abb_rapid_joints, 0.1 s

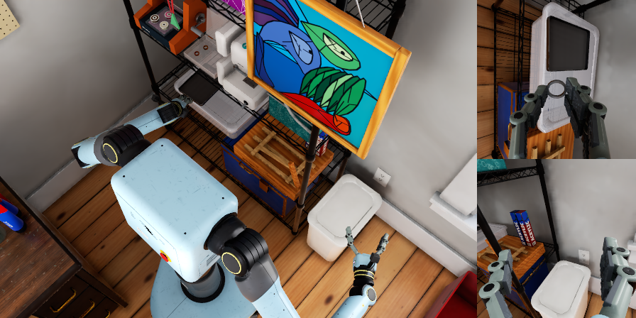R joints -20 54 90 -9 37 -119, 458 -423 761, 85 52 -10, 51 -85 -12, 104. L joints -15 42 117 4 -62 -54, 435 470 701, 61 34 -71, 75 3 66, 25. Torso joints 333. Camera -188 -503 2333, 31 34 -89, 68 -73 -4
T_ROB_R: MoveAbsJ [-19.7,53.5,89.6,-9.0,36.6,-119.2], vmax, fine, tool0;
T_ROB_R: g_MoveTo 104.0;
T_ROB_L: MoveAbsJ [-14.5,42.2,117.2,3.8,-61.9,-54.1], vmax, fine, tool0;
T_ROB_L: g_MoveTo 24.5;
Set_torso [332.9];

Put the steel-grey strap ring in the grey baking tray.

T_ROB_R: MoveAbsJ [-20.0,54.6,90.5,-6.3,36.4,-121.1], vmax, fine, tool0;
T_ROB_L: MoveAbsJ [-14.6,43.6,118.3,3.9,-62.1,-52.6], vmax, fine, tool0;
T_ROB_L: g_MoveTo 19.8;
Set_torso [307.6];
